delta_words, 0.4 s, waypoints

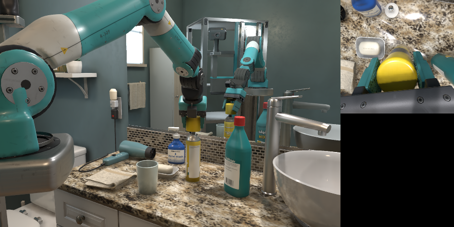R 86 189 944, 8 90 44, 99 0 -17, 53. Camera 415, 0 16 99, 100 0 0

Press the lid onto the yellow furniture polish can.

R right 1 down 25 away 6 tipaway 0 close 9
